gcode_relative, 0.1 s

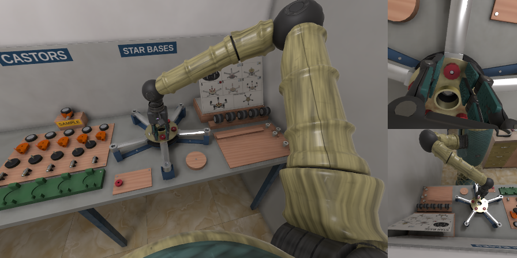R 695 -116 101, 0 0 -100, 32 95 -1, 40. Base. Head -24 42. Camera 127 -35 625, 68 -30 -66, -40 -91 0

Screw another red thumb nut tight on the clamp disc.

G91 G1 X0.0 Y0.0 Z0.0 A0.0 B0.0 C11.2 S40.3
